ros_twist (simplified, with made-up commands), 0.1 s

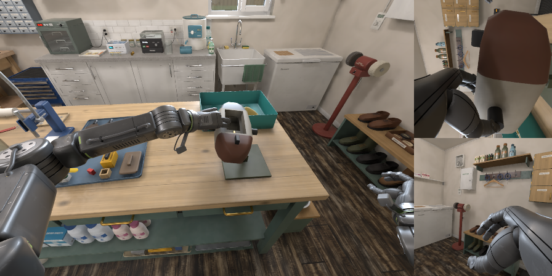R 489 -411 1079, 79 7 -61, 45 -75 48, 34, tips 12 16 104, 20 62 105, 5 62 105, -8 33 55, -18 32 50. L 599 67 1130, 76 -12 -63, -9 95 -29, 44, tips 13 -11 104, 22 -66 105, 9 -70 105, -8 -36 47, -18 -35 43. Base. Head 10 41. Camera 138 17 1475, 74 14 -66, 18 -98 0

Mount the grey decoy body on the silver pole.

right_twist: {linear: {x: -0.006, y: -0.004, z: 0.001}, angular: {x: 0.00, y: 0.00, z: 0.00}}
right_gripper: {position: 0.034}
right_thumb: {thumb_x: 0.000, thumb_y: 0.000, thumb_z: 0.000}
right_index: {index_x: 0.000, index_y: 0.000, index_z: 0.000}
right_middle: {middle_x: 0.000, middle_y: 0.000, middle_z: 0.000}
right_ring: {ring_x: 0.000, ring_y: 0.000, ring_z: 0.000}
right_little: {little_x: 0.000, little_y: 0.000, little_z: 0.000}
left_twist: {linear: {x: -0.008, y: -0.006, z: 0.008}, angular: {x: 0.00, y: 0.00, z: 0.00}}
left_gripper: {position: 0.029}
left_thumb: {thumb_x: 0.015, thumb_y: -0.005, thumb_z: -0.006}
left_index: {index_x: 0.000, index_y: 0.000, index_z: 0.000}
left_middle: {middle_x: 0.000, middle_y: 0.000, middle_z: 0.000}
left_ring: {ring_x: 0.000, ring_y: 0.000, ring_z: 0.000}
left_little: {little_x: 0.000, little_y: 0.000, little_z: 0.000}
cmd_vel: {linear: {x: 0.000, y: 0.000}, angular: {z: 0.00}}
head: {pan: 0.00, tilt: 0.00}
